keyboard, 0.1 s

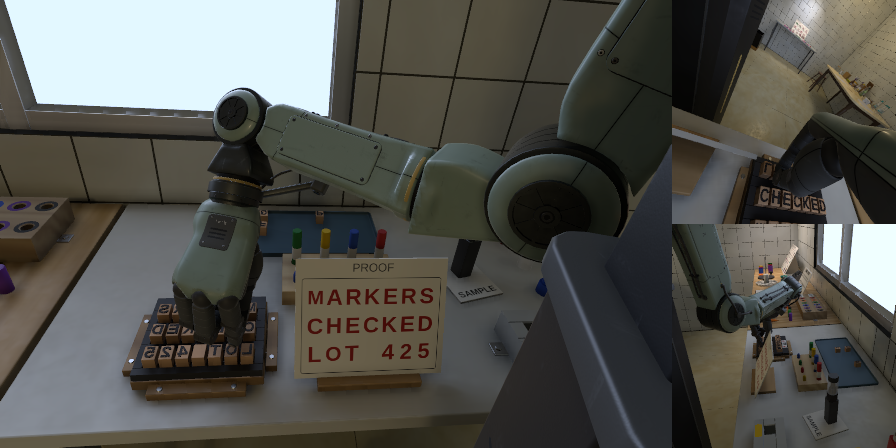R -99 403 361, 0 100 0, -21 0 -98, 0, tips 19 46 149, 23 61 150, 8 52 88, -14 48 78. Base. Camera 470, 4 54 84, 100 -8 0

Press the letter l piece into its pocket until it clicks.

> d4 s2 index 0 2 1
